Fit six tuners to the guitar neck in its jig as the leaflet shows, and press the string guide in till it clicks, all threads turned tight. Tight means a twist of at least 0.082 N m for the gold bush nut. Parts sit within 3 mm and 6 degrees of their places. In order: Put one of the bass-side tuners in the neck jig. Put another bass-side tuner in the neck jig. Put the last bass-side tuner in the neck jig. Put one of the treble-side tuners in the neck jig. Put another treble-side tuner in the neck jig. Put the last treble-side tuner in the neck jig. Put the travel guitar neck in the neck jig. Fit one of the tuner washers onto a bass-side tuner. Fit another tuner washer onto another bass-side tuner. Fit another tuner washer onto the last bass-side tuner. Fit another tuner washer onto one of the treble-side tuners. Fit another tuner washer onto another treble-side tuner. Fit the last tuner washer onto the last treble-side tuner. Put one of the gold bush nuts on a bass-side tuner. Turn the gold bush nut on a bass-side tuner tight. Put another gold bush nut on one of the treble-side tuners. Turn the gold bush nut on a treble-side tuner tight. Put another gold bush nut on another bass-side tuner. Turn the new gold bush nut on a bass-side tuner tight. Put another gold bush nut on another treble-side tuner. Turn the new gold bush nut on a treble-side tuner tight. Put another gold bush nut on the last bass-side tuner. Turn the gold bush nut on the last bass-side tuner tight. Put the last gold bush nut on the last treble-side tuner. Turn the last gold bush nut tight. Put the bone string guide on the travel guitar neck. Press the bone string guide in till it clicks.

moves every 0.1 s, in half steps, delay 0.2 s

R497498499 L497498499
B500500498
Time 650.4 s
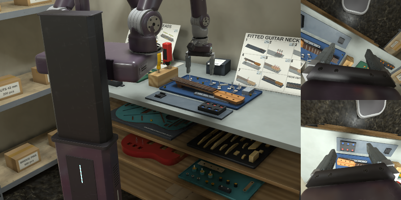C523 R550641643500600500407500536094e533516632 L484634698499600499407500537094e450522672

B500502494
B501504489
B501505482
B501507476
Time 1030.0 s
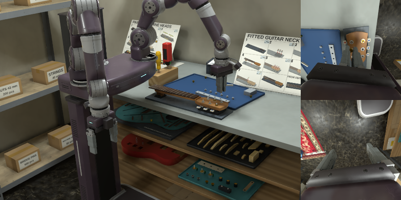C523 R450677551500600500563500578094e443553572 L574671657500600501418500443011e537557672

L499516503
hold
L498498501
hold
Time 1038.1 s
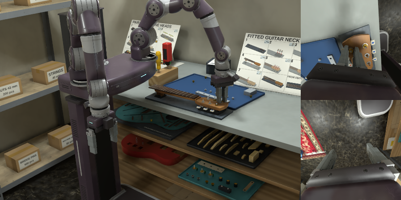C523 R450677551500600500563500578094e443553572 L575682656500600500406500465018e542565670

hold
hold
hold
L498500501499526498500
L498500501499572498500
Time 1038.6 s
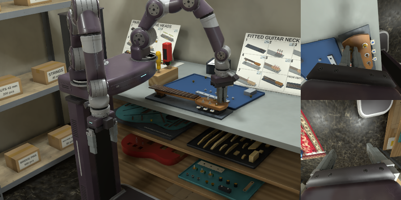C523 R450677551500600500563500578094e443553572 L575682656500600500406500466011e542565670

L498500501500604500500
L498500501500614500500
L498500501500614500500
L498500501502616499500
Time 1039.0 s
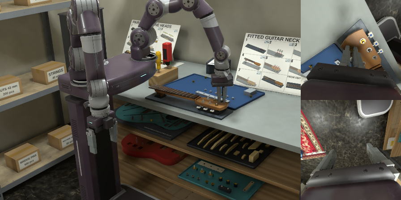C523 R450677551500600500563500578094e443553572 L575682656500600500402500522011e542565670

L498500501502616499500
L498500501500616500500
L498500501500616500500
L498500501500616500500
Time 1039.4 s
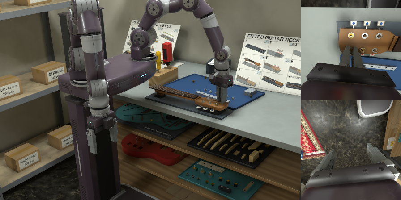C523 R450677551500600500563500578094e443553572 L575682656500600500454500589011e542565670

L498500501502616499500
L500500500502616499500
L500500500500616500500
L500500500500616500500
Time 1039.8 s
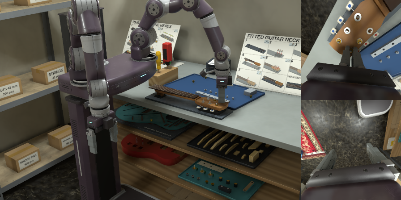C523 R450677551500600500563500578094e443553572 L575682656500600500538500593011e542565670

L498500501499616498500
L498500501499616498500
L498500501502616499500
L498500501502616499500
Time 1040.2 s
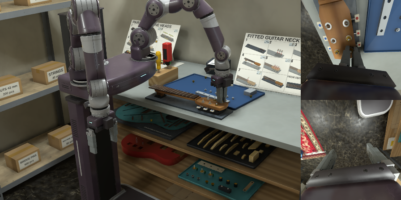C523 R450677551500600500563500578094e443553572 L575682656500600499595500530011e542565670

L498500501500616500500
L498500501500616500500
L498500501499616498500
L497498499499616498500
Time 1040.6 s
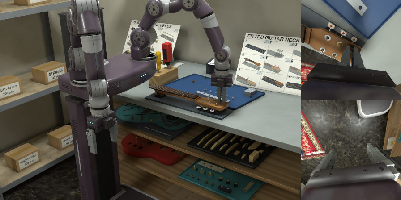C523 R450677551500600500563500578094e443553572 L575682656499600500584501447011e542565670

L498498501500616500500
L498500501502616499500
L498498501499590498500
L498498501500544500500
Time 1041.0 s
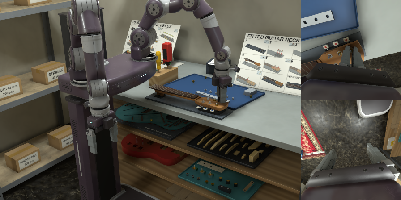C523 R450677551500600500563500578094e443553572 L575682656499600500513500401011e542565670

hold
hold
L498498501499500498510
L498498501499500498507
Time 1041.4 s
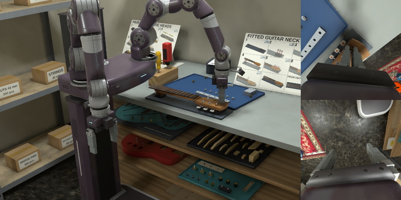C523 R450677551500600500563500578094e443553572 L575682656500600500483500401011e542565670

L498498501500492500500
L498498501500450500500
L498498501498408501500
L498498501498388501500
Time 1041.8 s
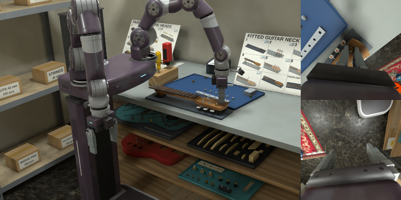C523 R450677551500600500563500578094e443553572 L575682656500600500490500401018e542565670

L498498501500384500500
L498498501500384500500
L500498500498384501500
L499500503498384501500
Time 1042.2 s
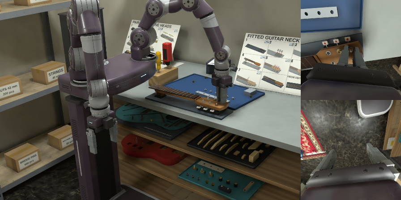C523 R450677551500600500563500578094e443553572 L575682656500600500566500425018e542565670

L499500503500384500500
L498498501500384500500
L498498501498384501500
L498498501498384501500
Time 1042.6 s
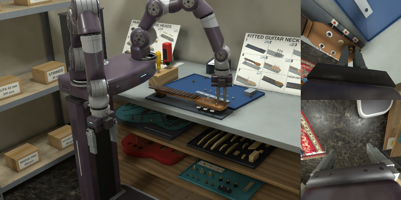C523 R450677551500600500563500578094e443553572 L575682656500600500600500503018e542565670

L498498501498384501500
L498498501498386501500
L498498501498384501500
L498500501500384500500
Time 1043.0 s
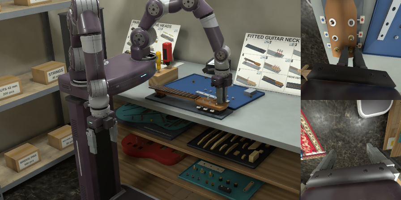C523 R450677551500600500563500578094e443553572 L575682656500600500562500578018e542565670

L500500500500384500500
L500498500498384501500
L499498503498384501500
L499498503498386501500
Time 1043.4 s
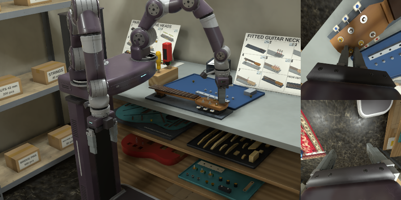C523 R450677551500600500563500578094e443553572 L575682656500600500479500598018e542565670

L498498501500386500500
L498498501500384500500
L498498501500384500500
L498498501497384499500
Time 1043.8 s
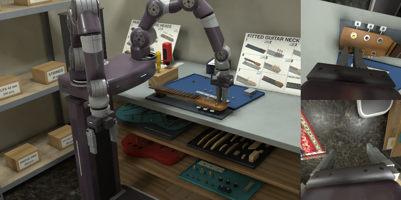C523 R450677551500600500563500578094e443553572 L575682656500600500412500548018e542565670

L498500501497392499500
L499500503500432500500
L498498501500476500500
hold
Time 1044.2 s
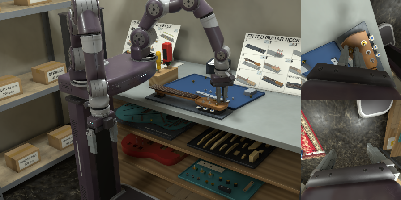C523 R450677551500600500563500578094e443553572 L575682656500600499405500470018e542565670

L498498501
hold
hold
L501498502
hold
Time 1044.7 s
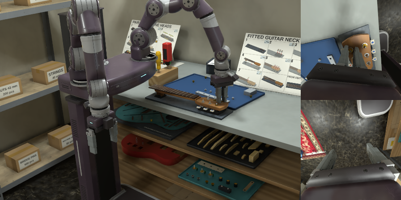C523 R450677551500600500563500578094e443553572 L575682656500600499406500465018e542565670

hold
hold
L499500503500500500489
hold
hold
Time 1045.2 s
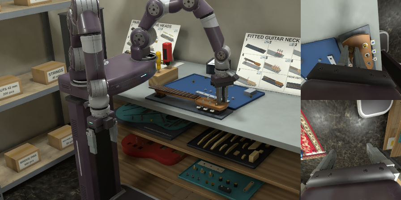C523 R450677551500600500563500578094e443553572 L575682656500600499406500466016e542565670

L498498501
L498498501500526500500
L498500501502572499500
L498500501502604499500
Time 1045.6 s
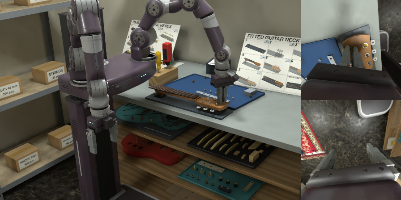C523 R450677551500600500563500578094e443553572 L575682656500600499404500473011e542565670

L499500503500614500500
L499500503500616500500
L499500503500616500500
L499500503502616499500
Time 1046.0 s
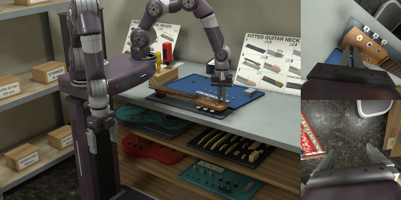C523 R450677551500600500563500578094e443553572 L575682656500600499415500552011e542565670

L499500503502616499500
L499500503502616499500
L499500503502616499500
L499500503502616499500
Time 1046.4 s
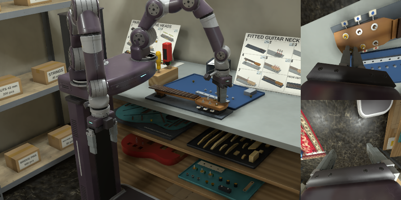C523 R450677551500600500563500578094e443553572 L575682656500600500485500599011e542565670

L499500503500616500500
L498500501500616500500
L498500501502616499500
L498500501502614499500
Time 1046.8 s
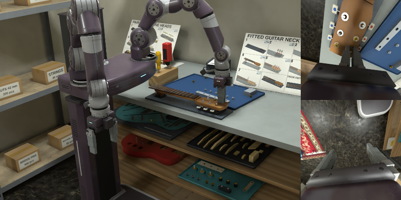C523 R450677551500600500563500578094e443553572 L575682656500600499566501575011e542565670

L499498503502616499500
L499498503502616499500
L500498500502614499500
L500498500499616498500
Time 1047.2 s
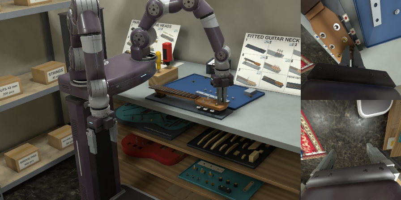C523 R450677551500600500563500578094e443553572 L575682656499600500600501498011e542565670

L498498501499616498500
L498498501499616498500
L498498501502616499500
L498498501502616499500
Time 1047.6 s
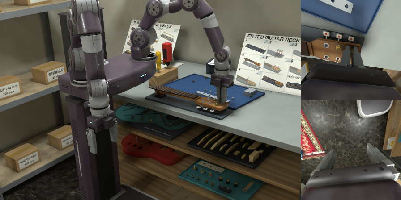C523 R450677551500600500563500578094e443553572 L575682656500600499562500422011e542565670

L498498501500616500500
L499498503500588500500
L499498503499544498500
hold
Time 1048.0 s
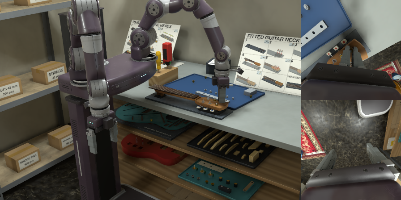C523 R450677551500600500563500578094e443553572 L575682656499600500488500401011e542565670

hold
hold
L498498501500500500510
L498498501500500500507
hold
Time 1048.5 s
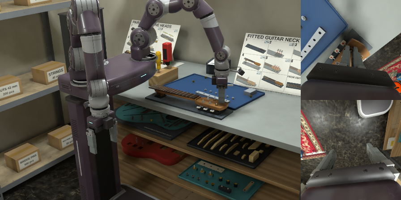C523 R450677551500600500563500578094e443553572 L575682656500600499483499401011e542565670

hold
L498498501500474500500
L498498501500428500500
L499498503500396500500
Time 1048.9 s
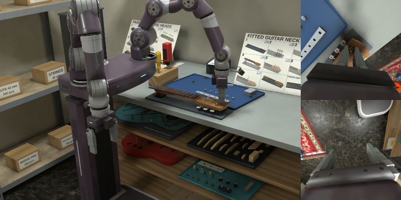C523 R450677551500600500563500578094e443553572 L575682656500600500485500401018e542565670

L501498502498384501500
L500498500498382501500
L498500501500384500500
L498500501500384500500
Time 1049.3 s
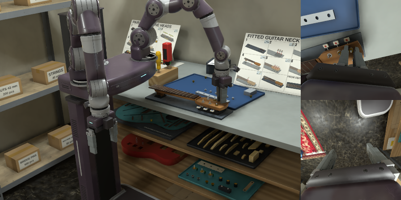C523 R450677551500600500563500578094e443553572 L575682656500600499558500418018e542565670

L498498501498384501500
L498498501498384501500
L498498501498384501500
L498498501498384501500
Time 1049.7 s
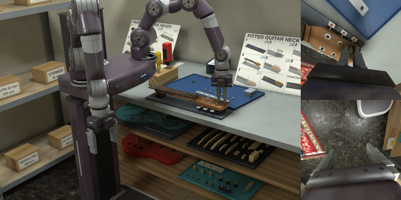C523 R450677551500600500563500578094e443553572 L575682656500600500600500492018e542565670

L499498503500384500500
L499498503500384500500
L498500501498384501500
L498500501498384501500
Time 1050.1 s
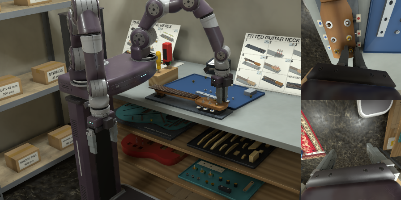C523 R450677551500600500563500578094e443553572 L575682656500600500570500571018e542565670

L498498501498384501500
L498498501498384501500
L498498501498384501500
L498498501500386500500
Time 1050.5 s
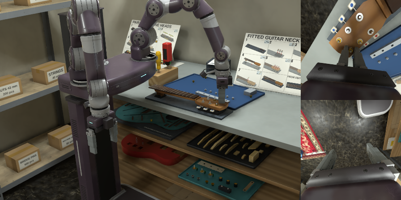C523 R450677551500600500563500578094e443553572 L575682656500600500490500600018e542565670

L498498501500384500500
L498498501498384501500
L501498502498384501500
L501500502500384500500
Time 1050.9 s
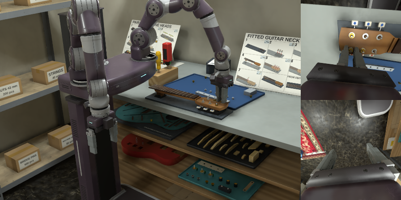C523 R450677551500600500563500578094e443553572 L575682656500600500418500557018e542565670

L498500501500384500500
L498498501499410498500
L498498501499456498500
L498498501500490500500
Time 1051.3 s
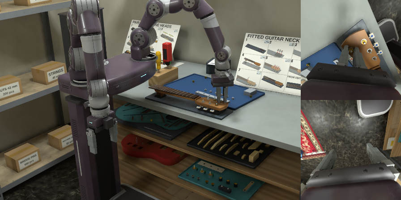C523 R450677551500600500563500578094e443553572 L575682656499600500403499475018e542565670

hold
hold
L498498501500500500489
hold
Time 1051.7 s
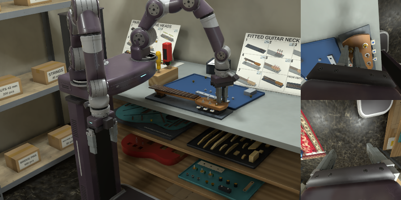C523 R450677551500600500563500578094e443553572 L575682656500600500406500465018e542565670

hold
hold
L498500501500528500500
L498500501500574500500
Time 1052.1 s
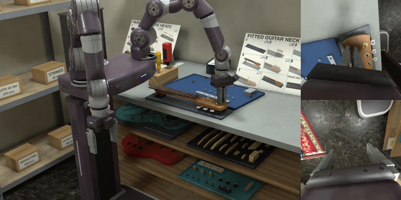C523 R450677551500600500563500578094e443553572 L575682656500600500406500465011e542565670

L499500503500604500500
L499500503500614500500
L499500503500616500500
L499500503502616499500
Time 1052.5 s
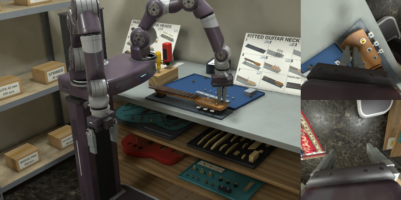C523 R450677551500600500563500578094e443553572 L575682656500600500402500521011e542565670

L499500503502614499500
L498500501500616500500
L499500503500616500500
L499500503502616499500
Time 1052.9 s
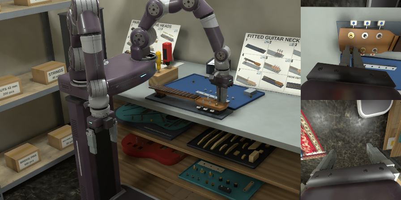C523 R450677551500600500563500578094e443553572 L575682656500600500454500589011e542565670

L499500503502616499500
L499500503502616499500
L499500503502616499500
L498500501502616499500
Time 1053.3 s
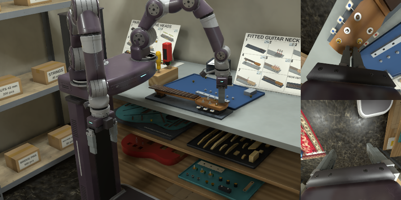C523 R450677551500600500563500578094e443553572 L575682656500600499538501592011e542565670

L498500501502616499500
L499500503500616500500
L499500503500616500500
L499500503502616499500
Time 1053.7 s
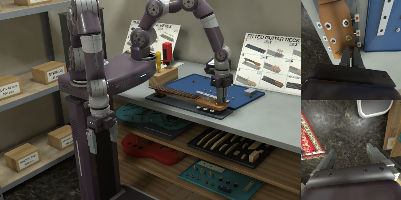C523 R450677551500600500563500578094e443553572 L575682656500600500595500530011e542565670

L498498501502618499500
L498498501500618500500
L499498503499616498500
L499498503499614498500
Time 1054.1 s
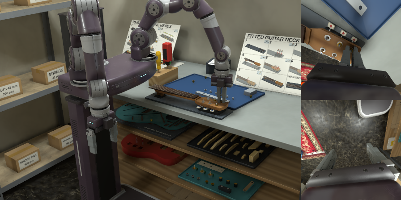C523 R450677551500600500563500578094e443553572 L575682656499600500584501446011e542565670

L498498501502616499500
L498498501502616499500
L498498501500590500500
L499498503499544498500
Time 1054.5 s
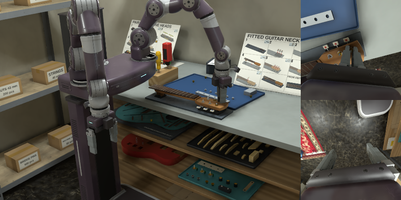C523 R450677551500600500563500578094e443553572 L575682656500600500513500401011e542565670

hold
L498498501500500500500
hold
hold
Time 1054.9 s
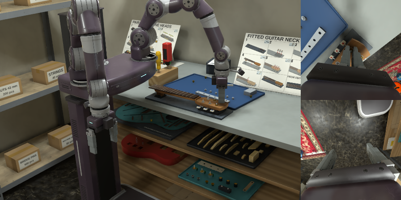C523 R450677551500600500563500578094e443553572 L575682656500600500483500402011e542565670

L499498503500500500510
L499498503500500500507
hold
hold
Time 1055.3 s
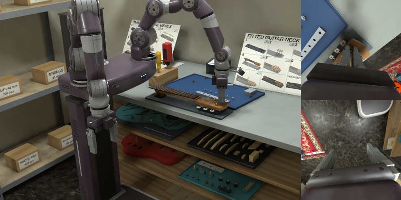C523 R450677551500600500563500578094e443553572 L575682656500600500483500401022e542565670

L500500500500498500500
L500498500500466500500
L498498501500418500500
L498498501500392500500
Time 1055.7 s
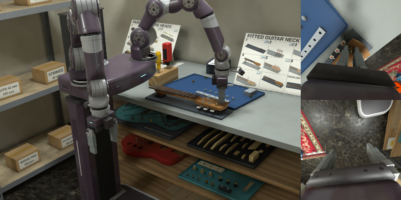C523 R450677551500600500563500578094e443553572 L575682656500600500487500401018e542565670

L498498501498384501500
L498498501498384501500
L498498501500384500500
L498498501500384500500
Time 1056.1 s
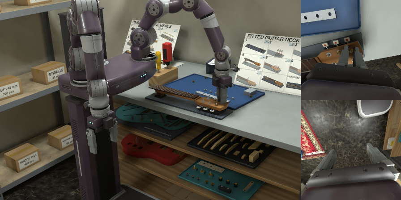C523 R450677551500600500563500578094e443553572 L575682656499600499562500421018e542565670

L498498501500384500500
L499498503500384500500
L498498501498384501500
L498500501498384501500
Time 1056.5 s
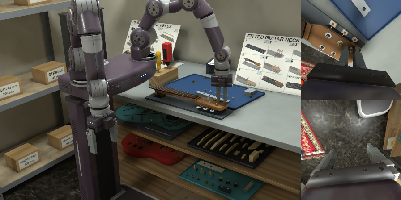C523 R450677551500600500563500578094e443553572 L575682656500600500600500496018e542565670

L498500501500386500500
L498498501500384500500
L498498501498384501500
L499498503498384501500
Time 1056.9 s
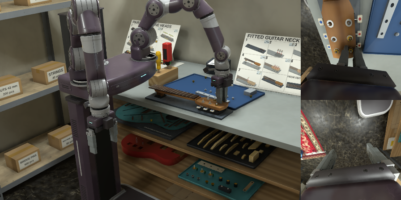C523 R450677551500600500563500578094e443553572 L575682656500600500567500574018e542565670

L499498503498384501500
L498498501498384501500
L498498501500384500500
L498500501500384500500
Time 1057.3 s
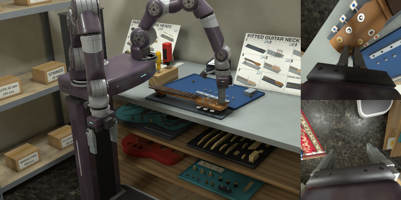C523 R450677551500600500563500578094e443553572 L575682656500600500486500599018e542565670

L500500500498384501500
L500498500498384501500
L498498501500384500500
L498498501500384500500
